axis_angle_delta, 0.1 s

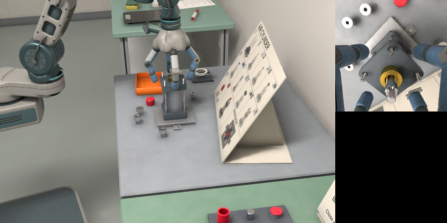R 556 -304 149, 0 0 -100, 97 -25 0, 91, tips 0 -55 157, 55 0 157, 0 55 157, -55 0 158. Base. Camera 98 -1490 767, 30 81 -51, 93 -37 -4

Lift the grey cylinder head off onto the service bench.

position: 0.0 -0.1 -1.4; rotation: -0.57 -0.79 0.23 0.2; gripper: 8.0; thumb: 0.0 0.5 0.0; index: -0.7 0.0 -0.1; middle: 0.0 -0.7 0.0; ring: 0.7 0.0 -0.1
base: 0.0 0.0 0.0
